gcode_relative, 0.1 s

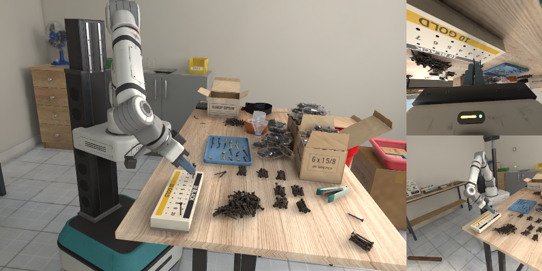R 568 -265 63, 29 61 -74, -90 44 0, 2. Base. Camera 969 -876 412, -48 81 -33, 85 52 4

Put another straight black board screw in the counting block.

G91 G1 X0.2 Y-0.2 Z-3.6 A0.0 B0.0 C0.0 S0.1
